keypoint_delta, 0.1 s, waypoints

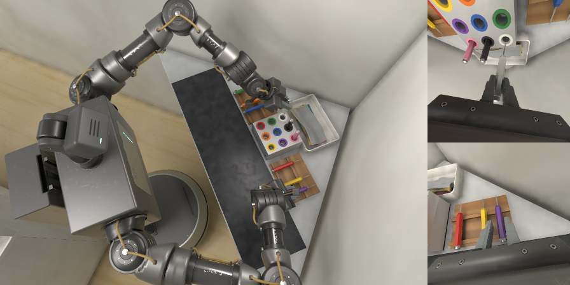R 243 1090 204, 66 71 25, 38 -3 -92, 25. L 228 964 513, 71 71 -2, 3 0 100, 16. Base. Camera 1969, -5 93 35, 100 6 0

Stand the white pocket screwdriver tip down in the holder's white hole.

R503509501500500500499502499 L499500500500499494500499505 B500500500
